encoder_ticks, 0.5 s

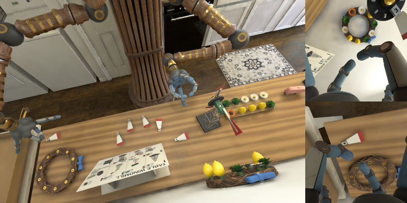R joints 76 99 -118 68 110 -68 -49, 598 -788 930, 0 1 -100, 81 58 0, 24, tips 0 -22 163, 146 0 158, 0 21 163, -144 0 159. L joints 45 73 -122 138 -30 -107 6, 649 146 1072, 99 14 -5, -14 99 2, 13, tips 0 16 163, 146 0 157, 0 -16 163, -146 0 158. Torso joints 334. Base. Camera 989 -67 1754, -47 2 -88, 21 97 -9
2908,3171,703,2826,3303,1276,1489,24,0,-22,163,146,0,158,0,21,163,-144,0,159,2565,2875,664,3618,1701,830,2120,13,0,16,163,146,0,157,0,-16,163,-146,0,158,334,0,0,2048

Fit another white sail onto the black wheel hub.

2889,3124,695,2720,3297,1274,1417,22,0,-21,163,146,0,157,0,20,163,-146,0,157,2566,2876,665,3619,1702,830,2120,12,0,15,163,147,0,157,0,-16,163,-145,0,158,333,0,0,2048
